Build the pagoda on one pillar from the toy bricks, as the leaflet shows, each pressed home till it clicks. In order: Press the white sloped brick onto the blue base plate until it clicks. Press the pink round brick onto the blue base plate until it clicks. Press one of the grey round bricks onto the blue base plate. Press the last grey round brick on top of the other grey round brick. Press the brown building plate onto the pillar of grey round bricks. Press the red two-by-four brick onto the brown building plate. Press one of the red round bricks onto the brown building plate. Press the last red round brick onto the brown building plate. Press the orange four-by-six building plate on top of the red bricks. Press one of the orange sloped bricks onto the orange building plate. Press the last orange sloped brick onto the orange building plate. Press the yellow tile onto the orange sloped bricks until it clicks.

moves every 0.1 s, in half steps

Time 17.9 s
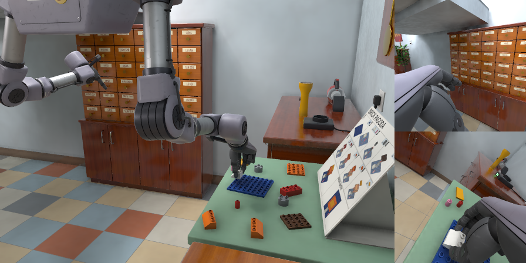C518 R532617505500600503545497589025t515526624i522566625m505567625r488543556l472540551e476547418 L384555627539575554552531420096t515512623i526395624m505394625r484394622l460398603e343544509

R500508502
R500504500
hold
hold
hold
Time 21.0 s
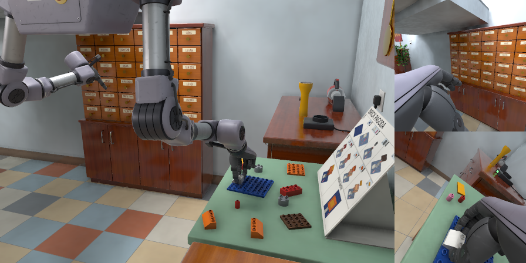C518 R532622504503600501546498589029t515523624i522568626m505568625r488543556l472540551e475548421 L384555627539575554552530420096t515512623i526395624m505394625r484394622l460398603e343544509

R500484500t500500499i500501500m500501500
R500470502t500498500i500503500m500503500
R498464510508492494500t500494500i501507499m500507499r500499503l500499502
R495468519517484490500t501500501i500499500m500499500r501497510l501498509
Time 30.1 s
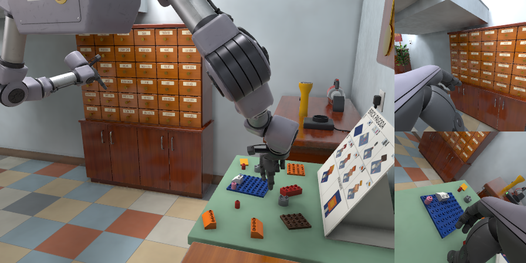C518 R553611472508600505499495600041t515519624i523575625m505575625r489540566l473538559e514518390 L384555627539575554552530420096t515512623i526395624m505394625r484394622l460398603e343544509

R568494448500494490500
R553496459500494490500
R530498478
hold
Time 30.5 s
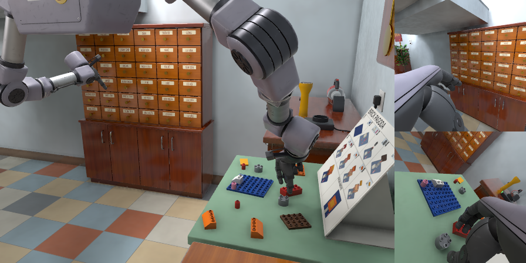C518 R562610465513599506496495600042t515518624i523575625m505575625r489540566l473538559e524508389 L384555627539575554552530420096t515512623i526395624m505394625r484394622l460398603e343544509

hold
hold
hold
R500520508496500507500
R501538515494500515500
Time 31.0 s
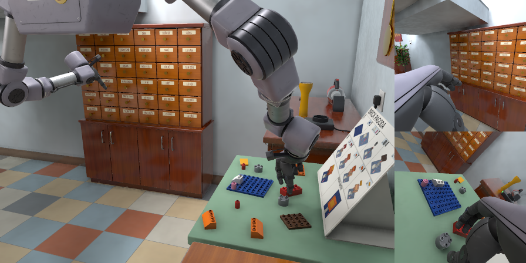C518 R562612465512599505496496600042t515518624i523575625m505575625r489540566l473538559e524510390 L384555627539575554552530420096t515512623i526395624m505394625r484394622l460398603e343544509

R499548520495500519500
R500546518496500518500
R500540510497500512500
R499530504t500502500i500499500m500499500
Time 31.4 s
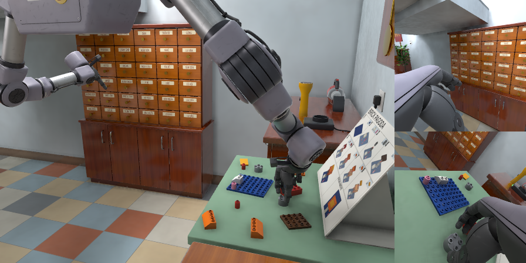C518 R562621468500600502497498600042t515518624i523575625m505575625r489540566l473538559e521521399 L384555627539575554552531420096t515512623i526395624m505394625r484394622l460398603e343544509

R500518500t500505500i500495500m500496500
hold
R500502500t500504500i500495500m500496500
Rt500504500i500495500m500496500
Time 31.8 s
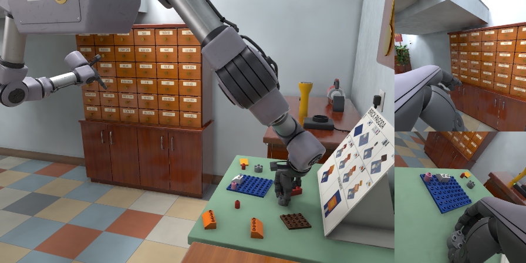C518 R562623468500600502496498600033t515523624i523570625m505571625r489540566l473538559e520524401 L384555627539575554552530420096t515512623i526395624m505394625r484394622l460398603e343544509

Ri500495500m500496500
Rt500503500i500495500m500496500
Rt500499500i500501500m500496500
Ri500501500m500496501
Rt501506499i500496499m500499500
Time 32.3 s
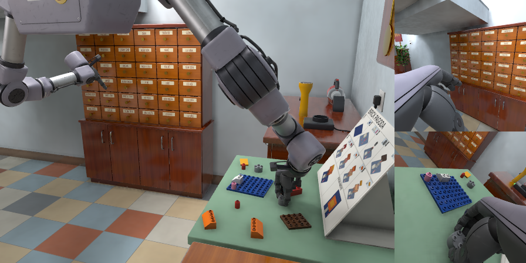C518 R562623468500600502497498600028t515523624i522568625m505566626r489540566l473538559e520524400 L384555627539575554552530420096t515512623i526395624m505394625r484394622l460398603e343544509

Rt501518496i499490498m500495498r500500498l500500498
R500498502m500495497r500500497
R493484511500502500500t501517496i499491498m500493497l500500497
R484472525500504500500t502519494i499489497m500491496r500500497
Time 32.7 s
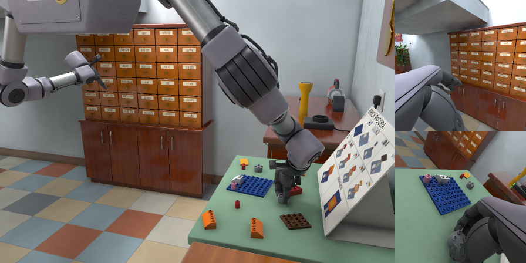C518 R561621470500600502497498600025t514526624i522566626m505566625r489540563l473538556e520523400 L384555627539575554552530420096t515512623i526395624m505394625r484394622l460398603e343544509

R468470550500506500500t503521493i499488496r500500497l500500498
R451480575500508500500t503523493i499487496m500489496l500500498
R441486591500510500500t503523493i499486496r500500497l500500498
R441490591500510500500t503524493l500501498
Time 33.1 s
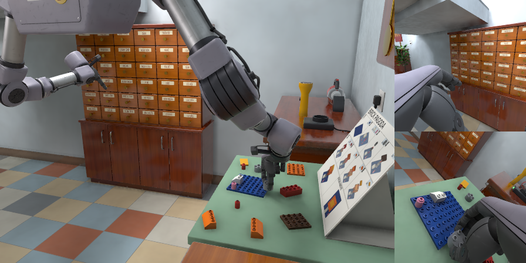C518 R551617485500600501503499600024t514526624i522565625m505566625r489540559l473538554e512529401 L384555627539575554552531420096t515512623i526395624m505394625r484394622l460398603e343544509

R448492582500510500500t503525492m500489496r500501497l500501498
R457494568500508500500l500501498
R467498552500508500500t504526491i499485495m500488495l500501498
R477502538500508500500r500501499
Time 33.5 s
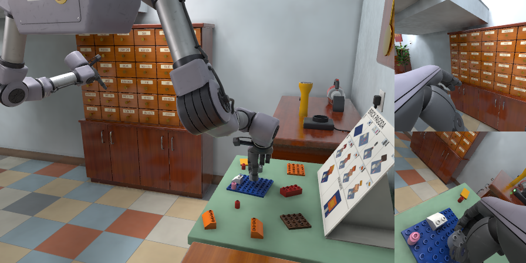C518 R543616498500600501510499600024t514527624i522565625m505566625r488541557l472539552e500540410 L384555627539575554552531420096t515512623i526395624m505394625r484394622l460398603e343544509

R485508521500506500500t504527491l500501499
R494512509500504500500m500487495r500501499
Rt504528490i499484495r500501499
hold
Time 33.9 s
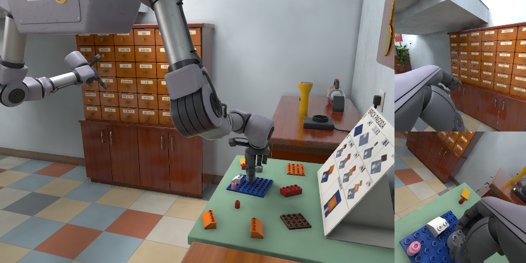C518 R542618500500600501512499599024t515527624i522565625m505566625r488543555l472540551e496543413 L384555627539575554552530420096t515512623i526395624m505394625r484394622l460398603e343544509

Rt504529490
Rt504530489m500486494
Ri499483494
hold
R499506498501500502500
R499516494503502505500
R499520494503502505500
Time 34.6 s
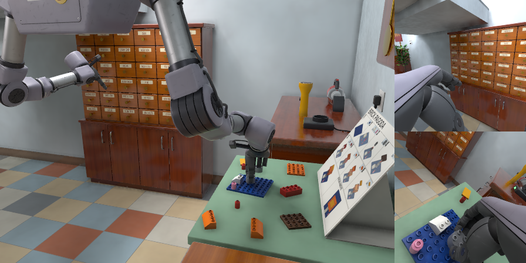C518 R541620499498600503513498599023t515527624i522565625m505566625r488543555l472540551e496542413 L384555627539575554552530420096t515512623i526395624m505394625r484394622l460398603e343544509

R502514499
R501508502500500502500
R500502502
R498502501
R496502499
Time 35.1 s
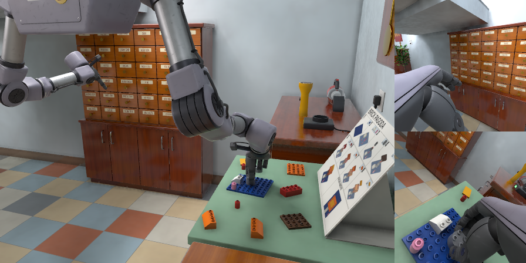C518 R541621499497600503513498599023t515527624i522565625m505565625r488543555l472540551e497543414 L384555627539575554552530420096t515512623i526395624m505394625r484394622l460398603e343544509

R497502497
R501502496
R502502499
R502502500
